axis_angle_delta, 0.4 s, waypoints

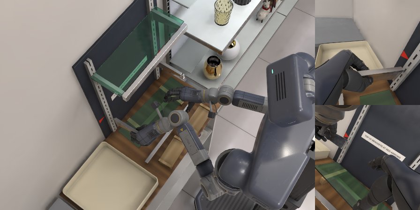R 475 -46 974, 44 32 -84, 81 27 53, 96, tips 15 -12 123, 21 106 124, 4 107 126, -13 107 122, -28 103 103. L 552 175 990, 69 2 -72, -4 -100 -7, 0, tips 14 -40 124, 18 -52 125, 4 -52 124, -12 -47 120, -27 -55 109. Base. Camera 29 594 2528, 30 -34 -89, -81 -58 -5

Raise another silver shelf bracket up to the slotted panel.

right position: 0.0 0.0 0.0; thumb: 0.0 0.0 0.0; index: 0.0 0.0 0.0; middle: 0.0 0.0 0.0; ring: 0.0 0.0 0.0; little: 0.0 0.2 0.0
left position: 0.3 0.0 -0.1; rotation: -0.14 -0.98 0.17 8.2; gripper: 0.0; thumb: 0.5 -2.5 -1.2; index: 0.2 1.7 -0.8; middle: 0.1 0.8 -0.4; ring: 0.0 0.0 0.0; little: 0.0 0.0 0.0
base: 0.0 0.0 0.0
